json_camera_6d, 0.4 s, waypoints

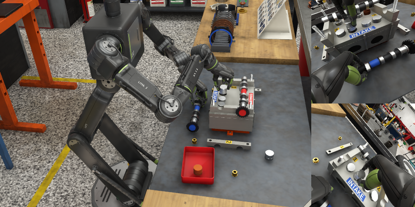R 302 -71 1630, 8 82 57, 99 -14 5, 17, tips 15 25 124, 15 68 125, 6 45 63, -10 43 56, -22 42 51. L 192 4 1742, -14 96 26, -97 -18 17, 7, tips 15 -38 120, 14 -75 124, 6 -45 62, -10 -43 56, -22 -41 51. Base. Camera 1026, -7 -82 -57
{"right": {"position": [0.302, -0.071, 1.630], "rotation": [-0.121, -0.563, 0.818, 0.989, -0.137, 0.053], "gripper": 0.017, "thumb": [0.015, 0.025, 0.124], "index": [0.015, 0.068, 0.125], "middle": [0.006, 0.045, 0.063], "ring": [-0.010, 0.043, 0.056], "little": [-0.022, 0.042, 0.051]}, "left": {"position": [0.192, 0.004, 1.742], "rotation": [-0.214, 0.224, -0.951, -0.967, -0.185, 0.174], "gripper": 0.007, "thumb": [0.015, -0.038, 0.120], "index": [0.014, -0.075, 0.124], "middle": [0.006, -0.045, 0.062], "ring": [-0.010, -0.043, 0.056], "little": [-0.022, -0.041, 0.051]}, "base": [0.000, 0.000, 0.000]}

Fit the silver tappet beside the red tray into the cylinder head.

{"right": {"position": [0.302, -0.064, 1.633], "rotation": [-0.122, -0.570, 0.813, 0.990, -0.134, 0.054], "gripper": 0.001, "thumb": [0.016, 0.034, 0.122], "index": [0.017, 0.059, 0.123], "middle": [0.006, 0.044, 0.065], "ring": [-0.011, 0.043, 0.057], "little": [-0.021, 0.041, 0.052]}, "left": {"position": [0.192, 0.005, 1.743], "rotation": [-0.212, 0.226, -0.951, -0.967, -0.189, 0.171], "gripper": 0.007, "thumb": [0.015, -0.039, 0.120], "index": [0.014, -0.076, 0.124], "middle": [0.006, -0.045, 0.062], "ring": [-0.010, -0.043, 0.056], "little": [-0.021, -0.041, 0.052]}, "base": [0.000, 0.000, 0.000]}
